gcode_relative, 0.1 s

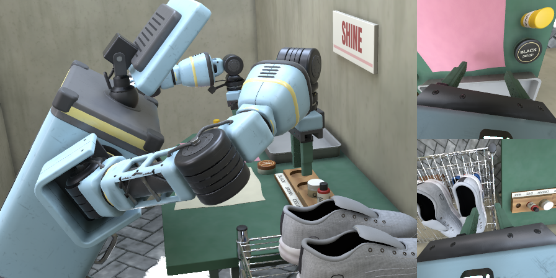R 499 -275 241, 1 0 -100, -10 99 0, 38. L 515 574 71, 7 -9 -99, 39 92 -6, 85. Base. Camera 207 -1341 694, 9 94 -33, 99 -12 -8

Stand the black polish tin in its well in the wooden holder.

T2 G91 G1 X-3.7 Y22.0 Z0.0 A1.1 B0.9 C1.9 S84.6
